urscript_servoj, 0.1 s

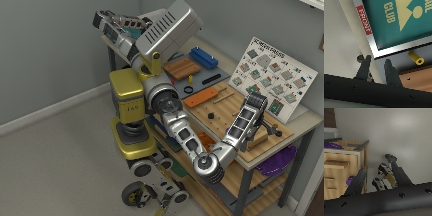R joints 98 91 -74 122 -77 111 90, 299 -389 1056, 0 0 -100, -83 -56 0, 60. L joints 62 117 -85 106 -83 68 -117, 204 569 893, 0 0 -100, 97 -26 0, 32. Torso joints 397. Base. Camera -311 -1139 2051, 25 71 -66, 94 -34 -1
servoj([1.7118, 1.5812, -1.2856, 2.1212, -1.3373, 1.9353, 1.5634]) # right
rq_move(116) # right
servoj([1.0899, 2.0487, -1.4778, 1.8574, -1.4454, 1.1866, -2.0389]) # left
rq_move(181) # left
set_torso([0.397])
set_base([0.000, 0.000, 0.0000])

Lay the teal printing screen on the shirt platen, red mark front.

servoj([1.7143, 1.5791, -1.2830, 2.1193, -1.3350, 1.9397, 1.5647]) # right
servoj([1.0941, 2.0563, -1.5023, 1.7493, -1.4040, 1.1820, -1.8767]) # left
set_torso([0.396])
set_base([0.000, 0.000, -0.0004])
